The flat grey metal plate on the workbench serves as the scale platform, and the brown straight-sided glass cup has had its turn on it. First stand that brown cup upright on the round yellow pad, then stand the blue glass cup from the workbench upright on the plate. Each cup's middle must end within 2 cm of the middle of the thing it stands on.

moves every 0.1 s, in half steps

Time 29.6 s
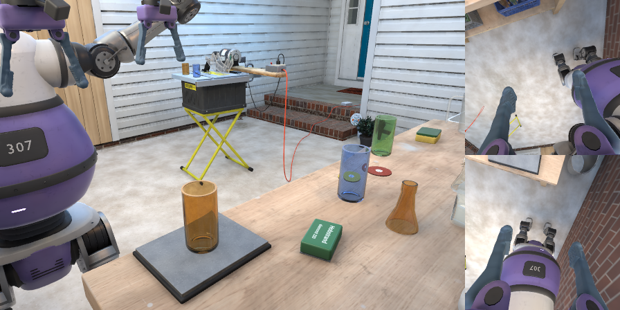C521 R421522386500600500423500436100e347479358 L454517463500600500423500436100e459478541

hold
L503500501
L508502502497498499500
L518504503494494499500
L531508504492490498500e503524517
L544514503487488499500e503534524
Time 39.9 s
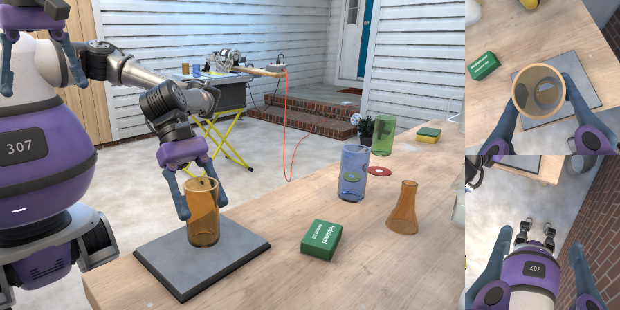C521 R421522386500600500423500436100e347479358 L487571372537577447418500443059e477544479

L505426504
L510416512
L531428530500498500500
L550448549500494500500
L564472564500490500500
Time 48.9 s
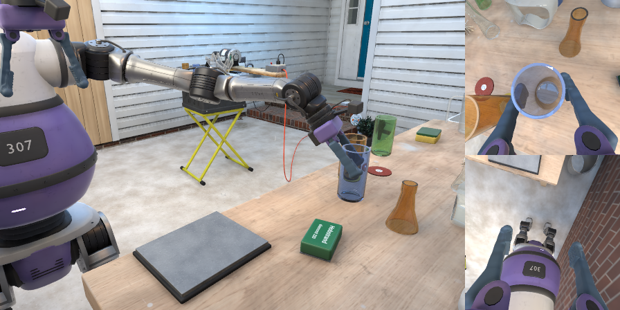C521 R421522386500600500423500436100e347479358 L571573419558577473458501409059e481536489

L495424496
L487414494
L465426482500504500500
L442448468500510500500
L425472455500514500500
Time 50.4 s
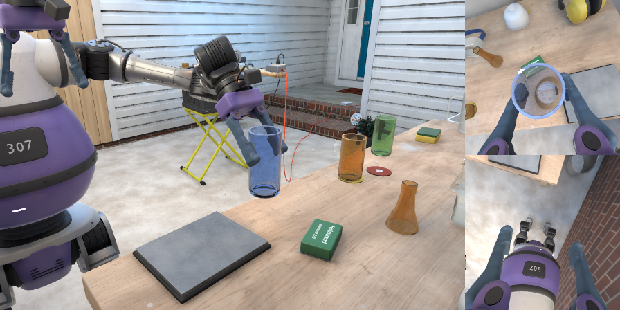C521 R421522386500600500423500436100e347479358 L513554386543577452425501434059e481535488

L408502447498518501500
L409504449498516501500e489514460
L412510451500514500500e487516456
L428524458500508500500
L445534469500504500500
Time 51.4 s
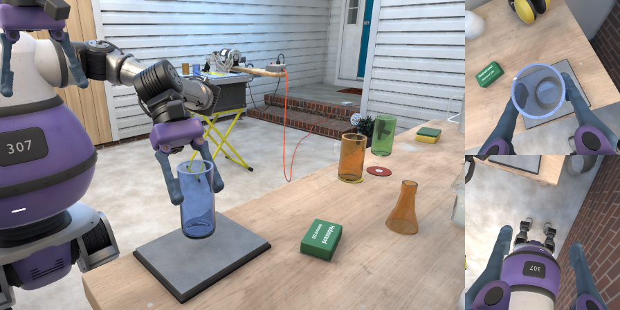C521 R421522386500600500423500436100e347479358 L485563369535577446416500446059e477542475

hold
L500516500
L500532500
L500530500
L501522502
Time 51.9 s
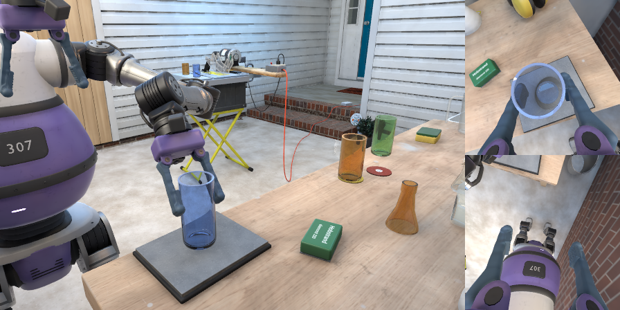C521 R421522386500600500423500436100e347479358 L485569369535577446416500446059e476544476

L498514501
L498508501
L500504500
L500502500500500500540
hold
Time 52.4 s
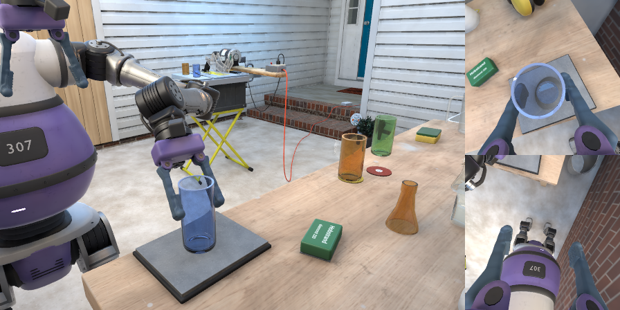C521 R420522386500600500423500436100e347479358 L485571369535577446416500446062e476545477

hold
L500502500
hold
hold
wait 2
L493484511
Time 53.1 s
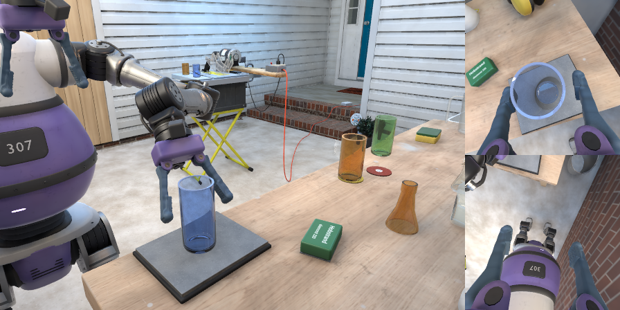C521 R421522386500600500423500436100e347479358 L485571369535577446416500446099e476545477

L485464526
L476446537
L469436545
L470428550e511478521
L468428551
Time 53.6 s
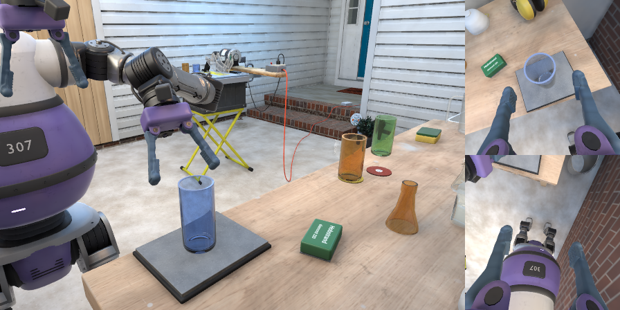C521 R420522386500600500423500436100e347479357 L478556380535576446416500446099e479540483

L469432548
L473442540
L480452532
L484466524
L491482513
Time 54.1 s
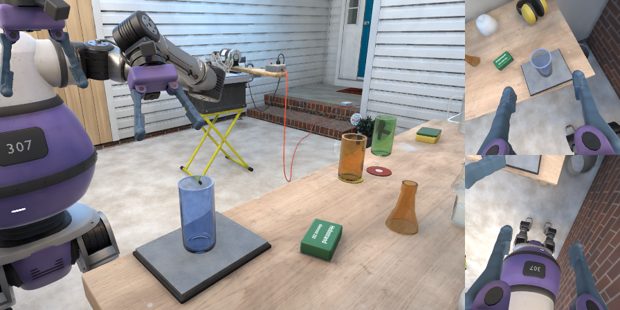C521 R420522386500600500423500436100e347479357 L471541390535576446416500446099e481534486

hold
L500500500
hold
hold
hold
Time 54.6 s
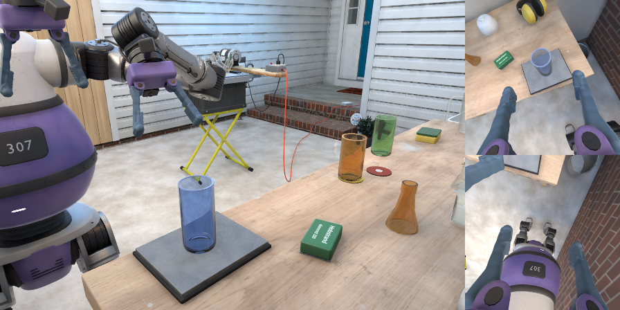C521 R420522386500600500423500436100e347479358 L471541391535576446416500446099e481533486

hold
hold
hold
hold
hold
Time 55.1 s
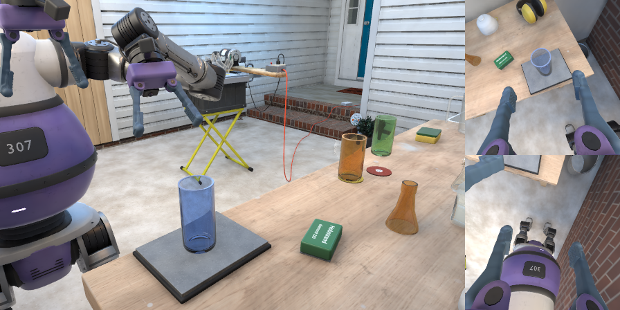C521 R421522386500600500423500436100e347479358 L471541391535577446416500446099e481533486

done
